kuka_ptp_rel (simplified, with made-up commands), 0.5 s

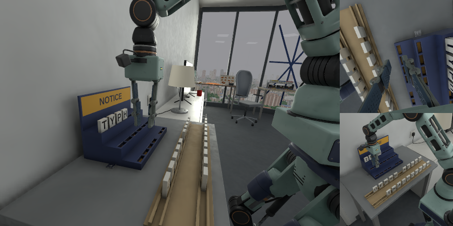R joints -20 35 -9 91 6 54 -80, 552 128 160, -1 0 -100, 100 -2 -1, 30. Torso joints 372. Base. Camera 392 544 312, 18 -94 -28, -98 -21 6

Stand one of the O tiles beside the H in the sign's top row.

PTP_REL {A1 -9.63, A2 -1.64, A3 1.90, A4 12.18, A5 -0.52, A6 -10.74, A7 10.57}
